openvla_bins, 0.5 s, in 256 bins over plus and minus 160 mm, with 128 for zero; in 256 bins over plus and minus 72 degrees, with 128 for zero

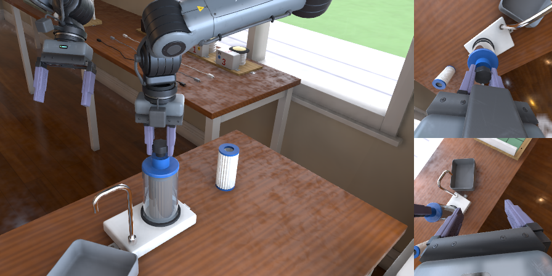R -317 -87 808, -10 99 -6, -99 -9 4, 94. L -102 21 807, -6 85 53, -100 -6 -1, 34. Base. Camera 1470, 6 -85 -53

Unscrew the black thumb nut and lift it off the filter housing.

128 128 128 128 128 128 255 128 127 128 127 142 137 122 128 128 128
